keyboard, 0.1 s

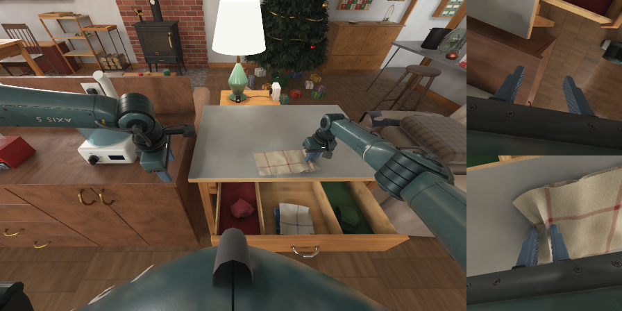R 340 545 523, -2 99 12, -100 -1 -8, 19. L -188 378 328, -2 98 21, 10 21 -97, 62. Base. Head 0 45. Camera 1320, 0 71 71, 100 0 0

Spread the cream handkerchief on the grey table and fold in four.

R> a1 x3
